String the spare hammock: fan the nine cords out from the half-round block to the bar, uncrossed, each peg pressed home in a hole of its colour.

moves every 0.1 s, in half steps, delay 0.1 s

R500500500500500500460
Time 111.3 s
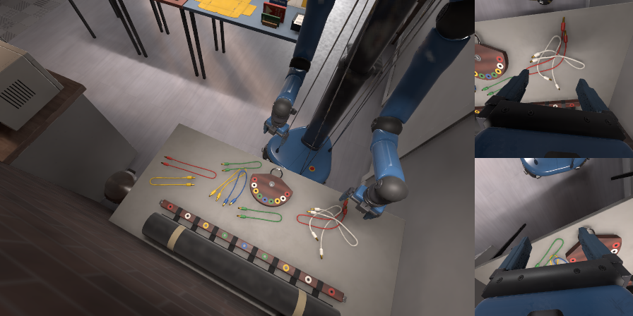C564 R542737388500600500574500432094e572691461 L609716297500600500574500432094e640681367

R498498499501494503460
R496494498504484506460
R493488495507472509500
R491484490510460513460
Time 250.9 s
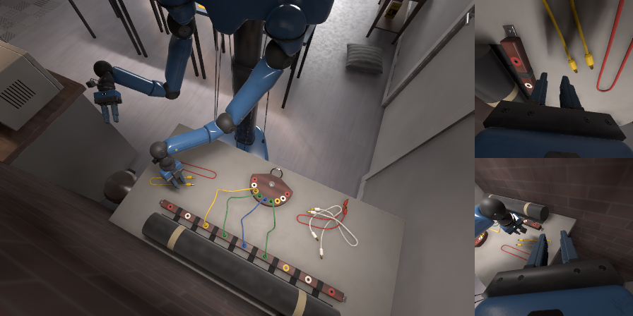C564 R359699387515542411401500483027e406728459 L427756334520593469560513579027e484712393

L514518519515442500500
L513518516513444499500
L510518513511452500500
L506516511508462501500
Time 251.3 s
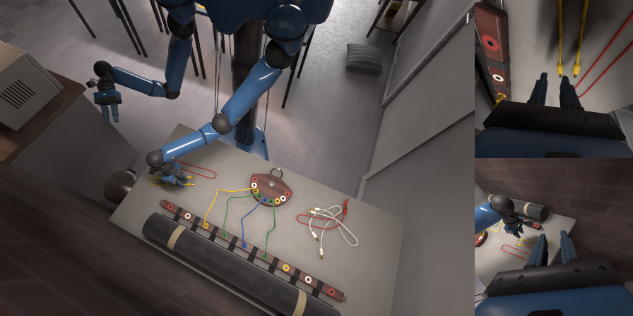C564 R359699387515542411401500483027e406728459 L430760338530595490521504598027e480705388

L503514508506476501500
L501512503504488502500
L501510503
L501506503500500500500
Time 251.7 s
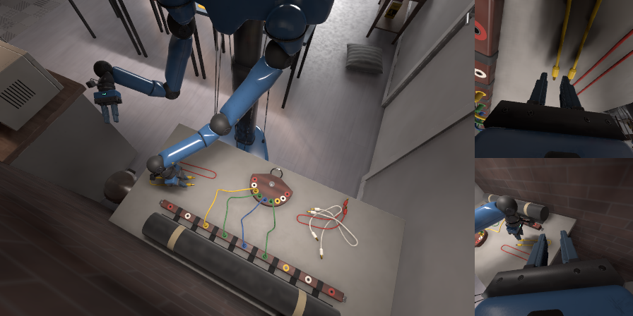C564 R359699387515542411401500483027e406728459 L431764339530595498505500600027e479702385

L500502500
hold
hold
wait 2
L503518503500496500500
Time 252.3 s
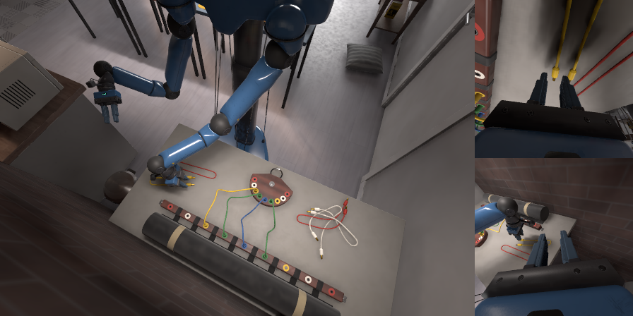C564 R359699387515542411401500483027e406728459 L431764339531595498505500600027e479702385

L505536504500492500500
L506538502501492498500
L502528501
L500518500
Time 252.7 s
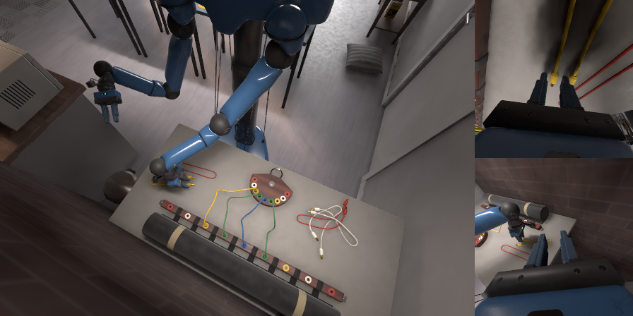C564 R359699387515542411401500483027e406728459 L432770339531595500501500600027e478701384

L498510499
L500504500
hold
hold
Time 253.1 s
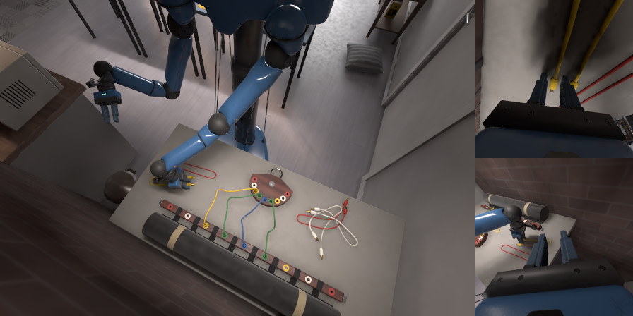C564 R359699387515542411401500483027e406728459 L431773339531595500501500600027e477699384

hold
L500500500500500500473
hold
hold
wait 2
